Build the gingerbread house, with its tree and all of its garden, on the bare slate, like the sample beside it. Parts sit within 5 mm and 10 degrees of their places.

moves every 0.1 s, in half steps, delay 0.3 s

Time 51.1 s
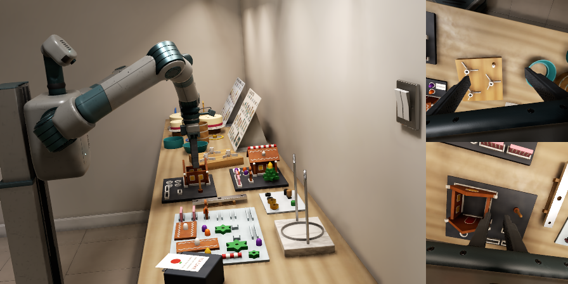C513 R471634719500600500517500401030e457524643 L461607833500600500461500592128e384554864

R510498368500468500500e477514377
R509502366498468501500e479536370
R509504366498468501500e476552365
R510508368498468501500
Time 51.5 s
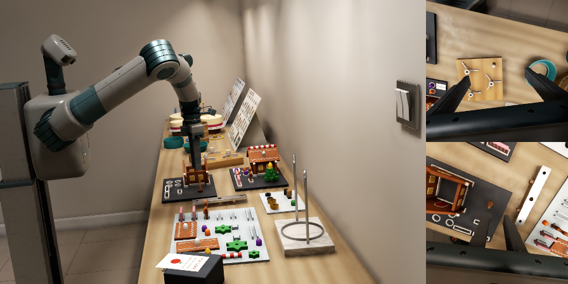C513 R473632694500600501538500407030e454524620 L461607833500600500461500592128e384555865

R510510368500468500500e462562373
R510512368500468500500e455566376
R509512366500470500500e447562383
R510514368498470501500e443558394
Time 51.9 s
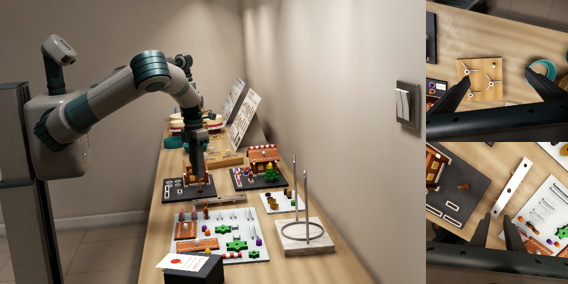C513 R476633671500600500555500417030e448532597 L461607832500600500461500592128e384554865

R510516368497468499500e442568401
R510520368497468499500
R510522368497468499500
R511524370500470500500
